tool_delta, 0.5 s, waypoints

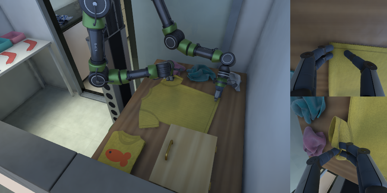R 121 735 940, 21 89 40, -25 44 -86, 0, tips 0 -5 142, 12 7 144, -12 7 144. L 380 789 782, 0 100 0, -48 0 -88, 26, tips 0 22 145, 12 -21 146, -12 -21 146. Base. Camera 813, -5 69 72, 100 7 0

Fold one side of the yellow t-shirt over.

R500500500t500516491i500486494m500488494 L499498509500500500499t500500500i500500500m500500500
